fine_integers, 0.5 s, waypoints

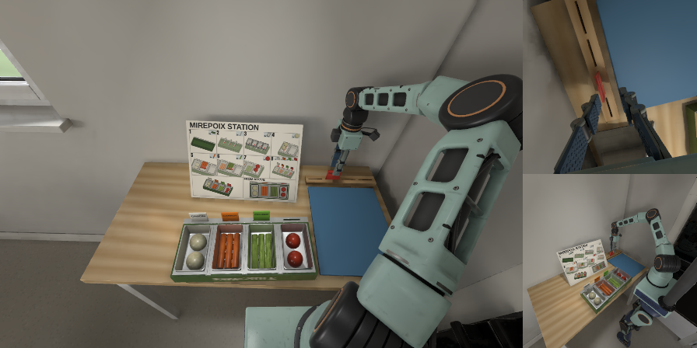R 589 -158 973, -1 2 -100, -100 4 2, 36. Base. Camera 0 134 1579, 67 -1 -74, -1 -100 0
58883,-15811,97348,-21793,22606,358,3601,0,0,0

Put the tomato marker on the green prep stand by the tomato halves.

60438,-17153,97045,-21697,22684,95,3602,-1,2,0
